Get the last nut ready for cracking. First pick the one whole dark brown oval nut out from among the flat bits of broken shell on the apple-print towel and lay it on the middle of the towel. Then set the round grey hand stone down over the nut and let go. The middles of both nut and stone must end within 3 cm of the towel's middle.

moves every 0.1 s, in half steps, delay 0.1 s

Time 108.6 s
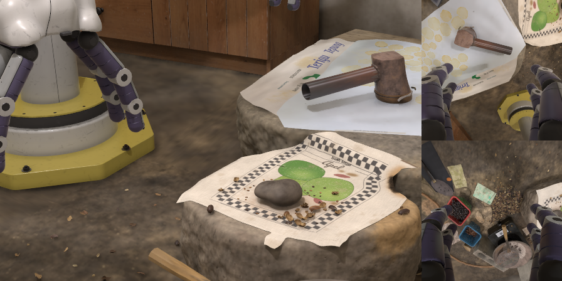C523 R439603497500600500579500562202t529383735i529616735m471616735r471384735e324533521 L560582650500600500421500438202t529617735i529383735m471383735r471617735e583516764

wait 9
R503502500t500501500i500499500m500499500r500501500
R514506505500506500500t500512500i500488500m500488500r500512500
R527514512497512500500
R543522520497514500500t500510500i500489500m500489500r500511500
R552526526496514498500t500506499i500490499m500490499r500510499
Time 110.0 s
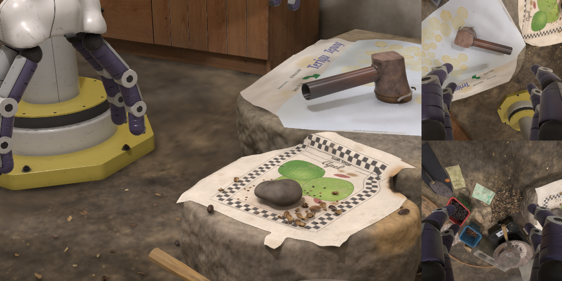C523 R441604498500600500581500558188t529393735i529606735m471606735r471394735e326533521 L560582650500600500421500438202t529617735i529383735m471383735r471617735e583516764

R556528525497514500500t500505500i500489500m500489500r500511500
R560530527496514498500t500506500i500489500m500489500r500511500
R560530527496512498500t500507500i500489500m500489500r500512500e551508502
R558528527496512498500t500508500i500489500m500489500r500511500e547506502
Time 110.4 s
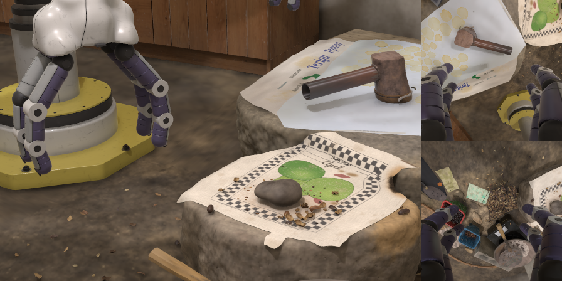C523 R453610503500600498587501549168t529401735i529594735m471594735r471406735e336536521 L560582650500600500421500438202t529617735i529383735m471383735r471617735e583516764

R556524525496514498500t500508500i500489500m500489500r500511500
R555528524496514498500t500509500i500489500m500489500r500511500
R552528523496514498500t500509500i500489500m500489500r500512500
R551524524495512496500t500509500i500489500m500489500r500512500
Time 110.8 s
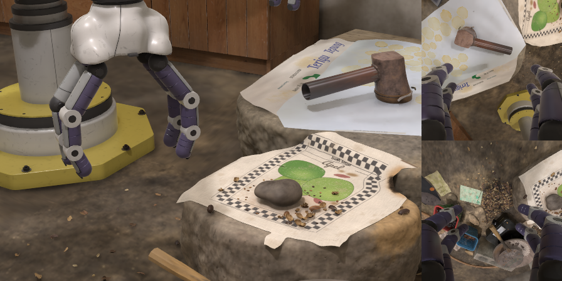C523 R464615508500600495592502539144t529411735i529581735m471581735r471419735e347538522 L560582650500600500421500438202t529617735i529383735m471383735r471617735e583516764

R548522521495512496500t500509500i500488500m500488500r500512500
R547526522498514497500t500510500i500488500m500488500r500512500
R544524519496514498500t500510500i500488500m500488500r500512500e540506507
R542520519496512498500t500510500i500488500m500488500r500512500
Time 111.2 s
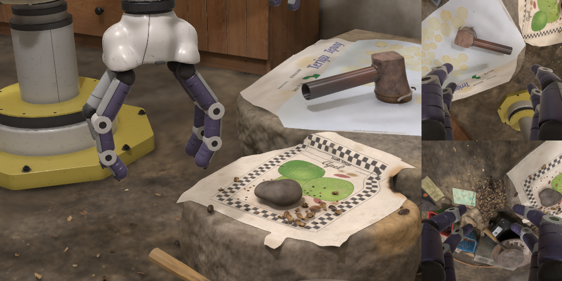C523 R475621513500600493595502530118t529423735i529567735m471567735r471434735e357541524 L560582650500600500421500438202t529617735i529383735m471383735r471617735e582516764

R542520519496512498500t500510500i500488500m500488500r500512500
R538524517498514497500t500511500i500488498m500488498r500512496
R536526515496514498500t500512500i500488490m500488490r500512488
R532526516496514498500t500512500i500488484m500488484r500511484
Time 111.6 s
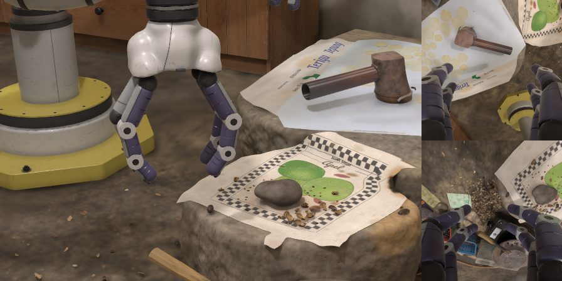C523 R483625517499600491598503520091t529436735i529552734m471552734r471449734e366543526 L560581650500600500421500438202t529617735i529383735m471383735r471617735e583516764

R528528514495514496500t500512499i500488479m500488479r500512481
R523532510495514496500t500512491i500489485m500489485r500511487
R519532508496512498500t500512484i500490492m500490492r500510493
R518530507496512498500t500511480i500491498m500491498r500509498
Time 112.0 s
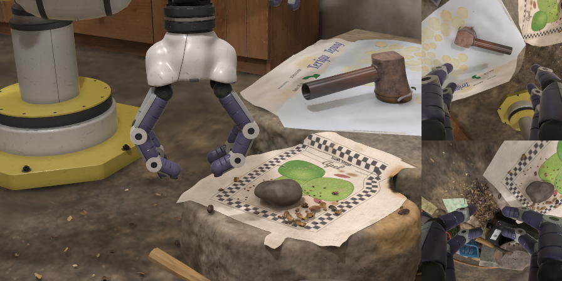C523 R489631519499599488600502509059t529452732i529536713m471536713r471465713e372546528 L560582650500600500421500438202t529617735i529383735m471383735r471617735e583516764

R515528506496514498500t500511484i500494499m500494499r500506499e515508506
R510530507496514498500t500509491i500494499m500494499r500506499
R509528506496514498500t500508497i500496500m500496500
R506526505496514498500t500507499
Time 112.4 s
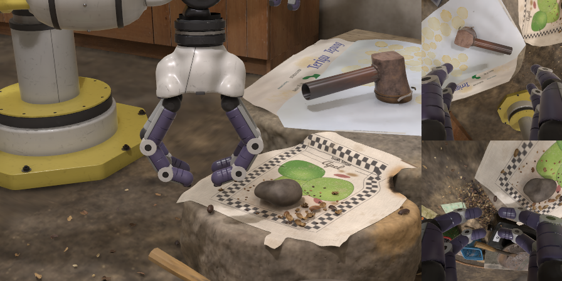C523 R492637520498599486600502499035t529467711i529527711m471527711r471473711e376548530 L560582650500600500421500438202t529617735i529383735m471383735r471617735e583516764

R504524502496514498500t500506500
R504522502496514498500t500504500
R503520500497512500500t500500499i500497499m500497499r500502499
R501520502499510498500t500503498i500493497m500493497r500507497
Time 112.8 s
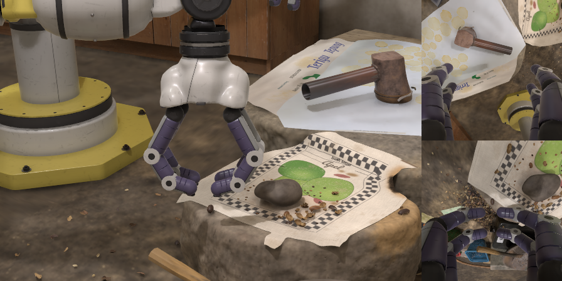C523 R493642521498599484599500488025t529474711i529524711m471524711r471476710e377551531 L560581650500600500421500438202t529617735i529383735m471383735r471617735e583516764

R501516502499506498500t500501500i500501500m500501500r500500501
R501516502i500502501m500502501r500498501
R503512500
R502510499
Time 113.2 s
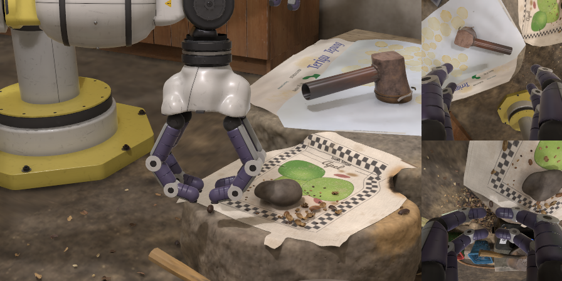C523 R493646521497598483599500483022t529476710i529523710m471523710r471478710e378554532 L560582650500600500421500438202t529617735i529383735m471383735r471617735e583516764

hold
hold
hold
R500500500
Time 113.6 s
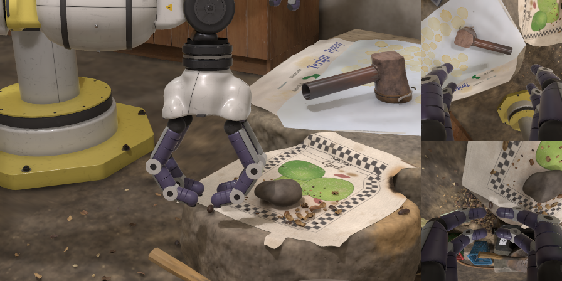C523 R494647521497598483599500483023t529476710i529524711m471523711r471476711e378554532 L560581650500600500421500438202t529617735i529383735m471383735r471617735e583516764

R500506500
R500510500
R500512500
R500510500
R498512501
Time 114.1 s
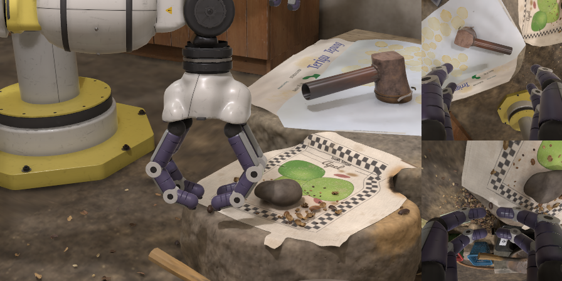C523 R494649521497598483599500483023t529476710i529524711m471523711r471476711e378555532 L560582650500600500421500438202t529617735i529383735m471383735r471617735e583516764

R498512501
R498512501
R500510500
R500512500e503498500
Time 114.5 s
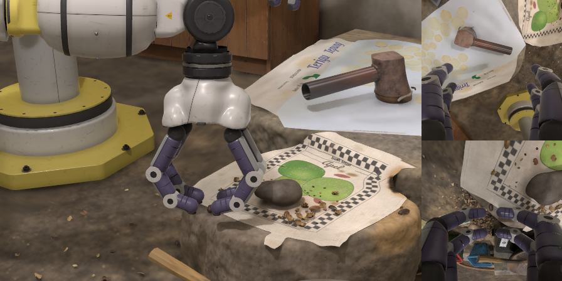C523 R493651521497598483599500483023t529476710i529524711m471523711r471476711e378556533 L560582650500600500421500438202t529617735i529383735m471383735r471617735e583516764

R500512500
R500510500
R500512500
R500510500
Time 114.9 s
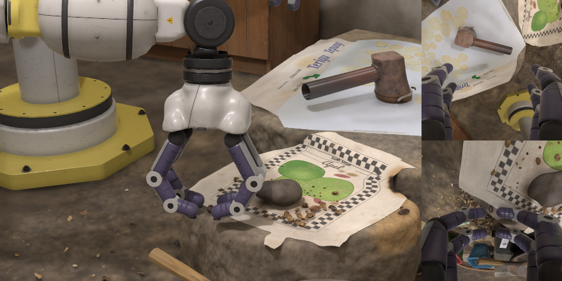C523 R493653521497598483599500483023t529476710i529524711m471524711r471476711e379556533 L560581650500600500421500438202t529617735i529383735m471383735r471617735e583516764

R500506500
R500504500
hold
R500506500
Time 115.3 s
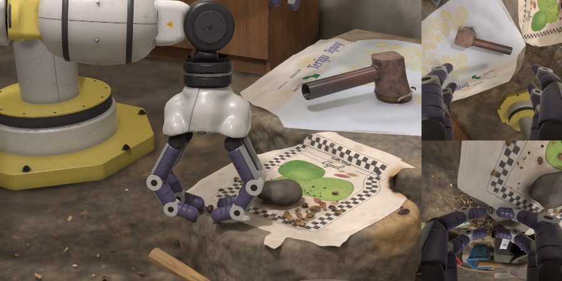C523 R493655521497598483599500483023t529476710i529524711m471524711r471476711e379557533 L560581650500600500421500438202t529617735i529383735m471383735r471617735e583516764

R500500500 L500500500
hold
Ri500501501
hold
Ri500501500
Ri500502500
Rt500505500i500496500m500495500r500505500
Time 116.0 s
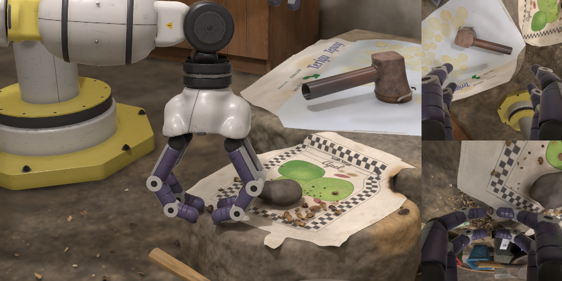C523 R493655521497598483599500483023t529475710i529524710m471524711r471476711e379557533 L560581650500600500421500438202t529617735i529383735m471383735r471617735e583516764

hold
Rt500505500m500495500r500505500
Rt500504500i500495500m500495500r500505500
Ri500495500m500495500r500505500
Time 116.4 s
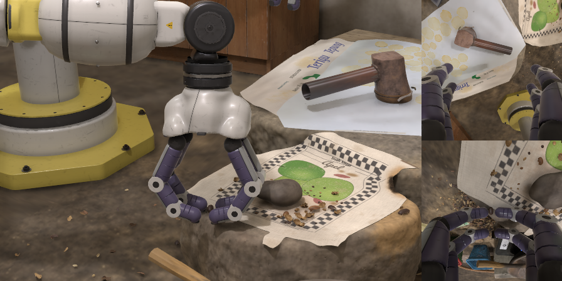C523 R494655521497598483599500483014t529481710i529520710m471519711r471481711e379557533 L560581650500600500421500438202t529617735i529383735m471383735r471617735e583516764

Rt500503500i500495500m500495500r500505500
Rt500504500i500495500m500495500r500505500
Rt500504500i500495500m500495500r500505500
Rt500499500i500501500m500495500r500505500
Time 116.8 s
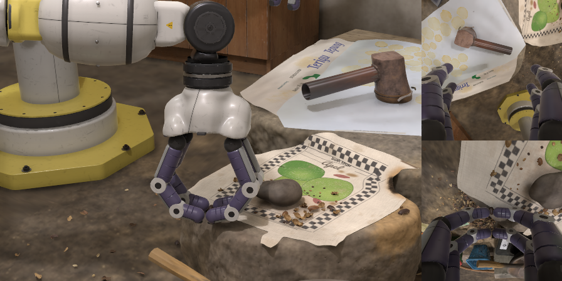C523 R494655521497598483599500483006t529484711i529516711m471513711r471487711e379557533 L560581650500600500421500438202t529617735i529383735m471383735r471617735e583516764

Rm500495500r500505500
Ri500500499m500494499r500506499
Rm500494499r500506499
Rt500503499i500497499m500496497r500504497
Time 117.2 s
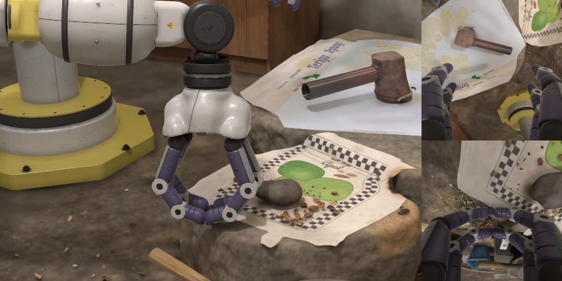C523 R493655521497598483599500483008t529483711i529516710m471510712r471489712e379557533 L560582650500600500421500438202t529617735i529383735m471383735r471617735e583516764

Rt500505499i500495498m500494496r500506496
Rt500504498
R500496500
R500490500t500503498i500495498m500493496
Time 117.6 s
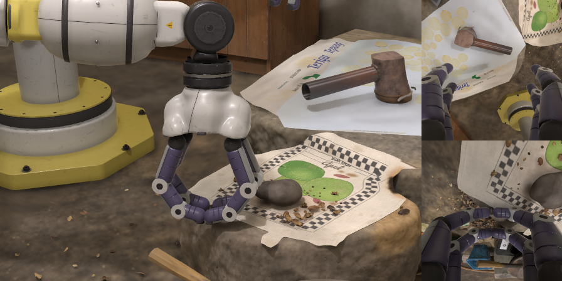C523 R493655521497598483599500483005t529485710i529515710m471510712r471489712e379557533 L560581650500600500421500438202t529617735i529383735m471383735r471617735e583516764

R500484500
R501484502
R500490500
R500496500
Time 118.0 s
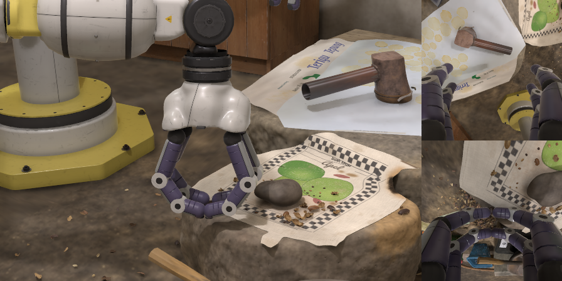C523 R493652521498598483599500483004t529485710i529515710m471510712r471489712e378556533 L560581650500600500421500438202t529617735i529383735m471383735r471617735e583516764

hold
hold
R500496500
R500490500
R500484500500494500500
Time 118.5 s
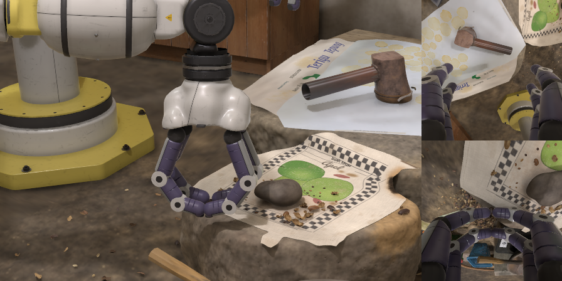C523 R493651521497598483599500483004t529485710i529515710m471510712r471489712e378556533 L560582650500600500421500438202t529617735i529383735m471383735r471617735e583516764

R501478502500486500500
R506474505500476500500
R514472509501468502500
R521478514501464502500
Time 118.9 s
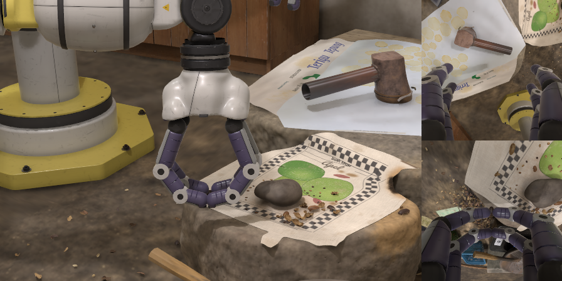C523 R494647522500598482600499496004t529485710i529515710m471510712r471489712e377554532 L560581650500600500421500438202t529617735i529383735m471383735r471617735e583516764

R530486520500462500500
R532496523500462500500e515490504
R536498525500462500500e519490506
R536498525500464500500e518494507
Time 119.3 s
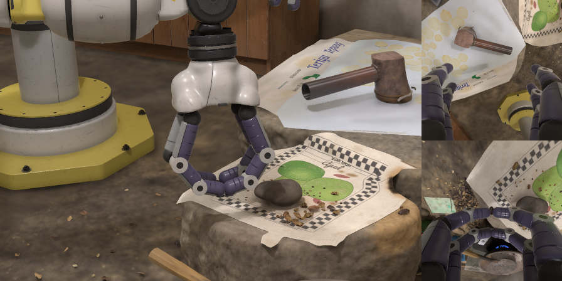C523 R501644526504598483597500524004t529485710i529515710m471510712r471489712e379552532 L560582650500600500421500438202t529617735i529383735m471383735r471617735e583516764

R536500525502464499500e518498507
R535500524502462499500
R536500525499460498500
R536498525499462498500
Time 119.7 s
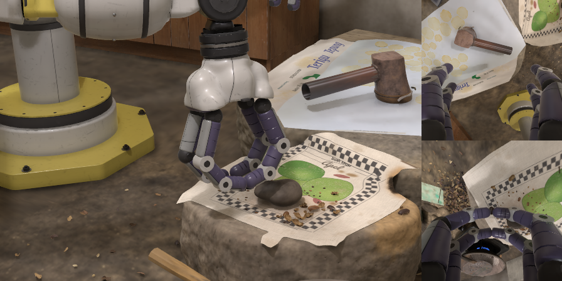C523 R508644532508599486587500549004t529485710i529515710m471510712r471489712e384551534 L560582650500600500421500438202t529617735i529383735m471383735r471617735e583516764

R535500524499462498500
R535502524502462499500
R536500525502462499500
R534498525502464499500e519494508
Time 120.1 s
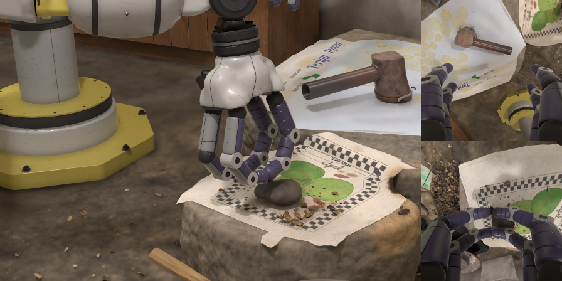C523 R516644537512599488570500572004t529485710i529515710m471510712r471489712e388551536 L560582650500600500421500438202t529617735i529383735m471383735r471617735e583516764

R535498524499464498500
R536500525499462498500
R536502525500462497500
R534502522500464497500
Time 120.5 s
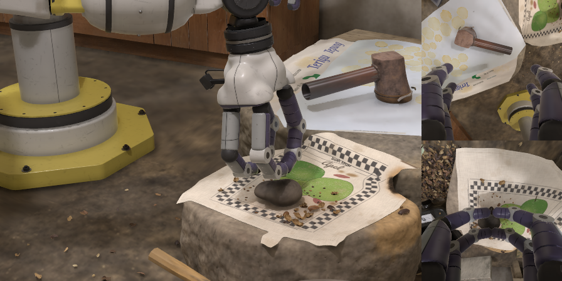C523 R523644542514599492547500588004t529485710i529515710m471510712r471489712e394550538 L560581650500600500421500438202t529617735i529383735m471383735r471617735e582516764

R536498525500462497500
R535500524500464500500
R536500525500462500500
R535502524499464498500e528496517
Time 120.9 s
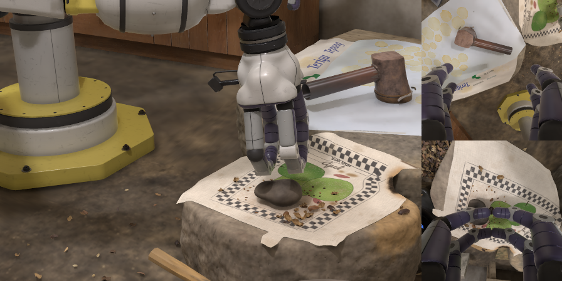C523 R531644547516599497522500598004t529485710i529515710m471510712r471489712e399551542 L560581650500600500421500438202t529617735i529383735m471383735r471617735e583516764

R536500525499462498500e529494518
R537500522499462498500e530496520
R537502522500462497500
R534510522499464498500
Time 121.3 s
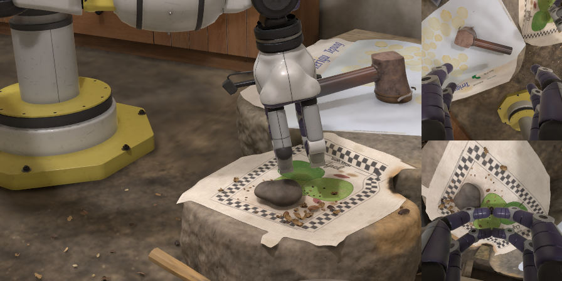C523 R538644553516599502493499600004t529485710i529515710m471510712r471489712e406551546 L560581650500600500421500438202t529617735i529383735m471383735r471617735e583516764

R531516522499464498500
R522526513499464498500
R512532506499462498500
R504532502499468498500
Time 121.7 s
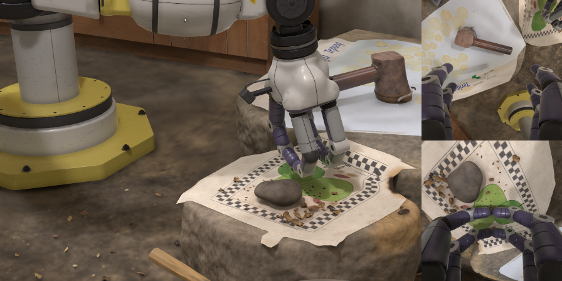C523 R544648556515599507466499594004t529485710i529515710m471510712r471489712e413553552 L560581650500600500421500438202t529617735i529383735m471383735r471617735e583516764

R501524502499478498500
R500520497499488498500
R499516498
R499512498
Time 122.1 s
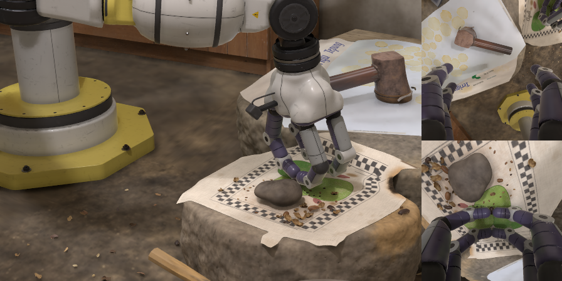C523 R544653557514599509452499588004t529485710i529515710m471510712r471489712e415556554 L560581650500600500421500438202t529617735i529383735m471383735r471617735e583516764

R500506500499502498500
hold
Rt500502499i500497498m500495497r500505497
Rt500501500i500499500m500498499r500502499
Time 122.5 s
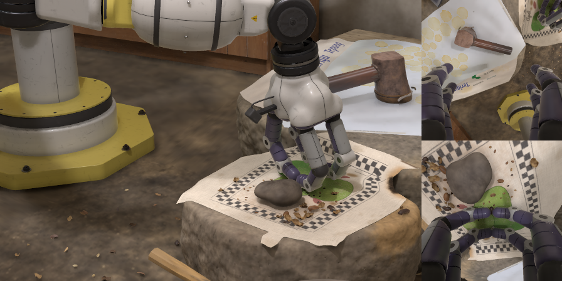C523 R544655557515599508453500588004t529485710i529515710m471510712r471489712e414557554 L560581650500600500421500438202t529617735i529383735m471383735r471617735e583516764

Rt500499500i500501500m500501500r500499500
Rt500496500i500503500m500503500r500497500
Rt500494500i500506500m500505500r500495500
Rt500488501i500512500m500513499r500488499
